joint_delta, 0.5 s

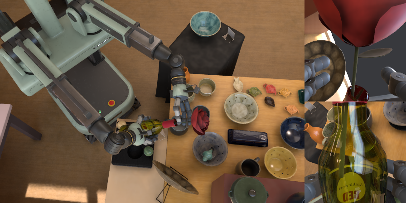R joints -5 93 211 43 -91 37, 671 48 841, -3 69 -73, 85 -36 -38, 61, tips 0 -41 145, 12 36 146, -12 37 146. L joints 13 91 107 72 -50 77, 758 146 938, 79 -57 -23, -8 -47 88, 66, tips 0 42 145, 12 -41 147, -12 -41 146. Torso joints 477. Camera 981 -137 1988, -32 22 -92, 64 77 -4

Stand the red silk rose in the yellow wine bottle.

R500502500498498502485t500537490i500467490m500466490 L512504490500487500501t500500500i500500500m500500500
